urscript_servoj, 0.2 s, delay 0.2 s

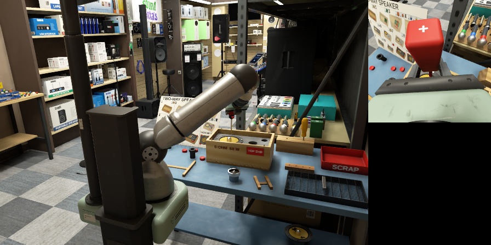R joints 59 55 62 92 -8 18 -53, 721 -97 240, 68 43 -59, 53 -85 0, 42. Torso joints 547. Base. Camera -688 -463 655, 86 40 -31, 40 -91 -4
servoj([1.0249, 0.9628, 1.0784, 1.6121, -0.1425, 0.3151, -0.9188])
rq_move(158)
set_torso([0.547])
set_base([0.000, 0.000, 0.0000])

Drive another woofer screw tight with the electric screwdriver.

servoj([1.0192, 0.9669, 1.0764, 1.6023, -0.1435, 0.3188, -0.9188])
rq_move(180)
set_base([0.000, 0.000, 0.0003])
